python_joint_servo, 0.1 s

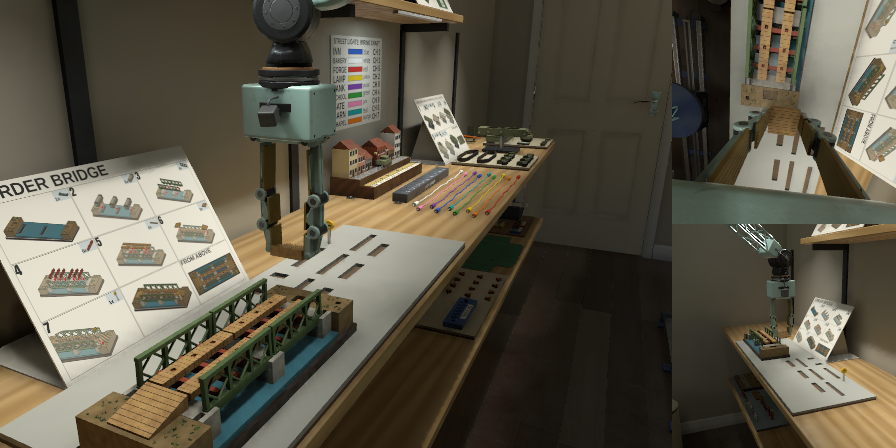R joints -19 50 76 -1 54 -70, 919 297 154, 1 -1 -100, 100 -1 1, 57. Torso joints 163. Camera 490 1019 430, 42 -86 -29, -90 -44 0
arm.servo_j([-0.327, 0.867, 1.321, -0.017, 0.945, -1.220])
arm.gripper.move(0.057)
torso.move(0.163)

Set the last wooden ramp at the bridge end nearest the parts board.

arm.servo_j([-0.365, 0.859, 1.363, -0.002, 0.922, -1.191])
arm.gripper.move(0.052)
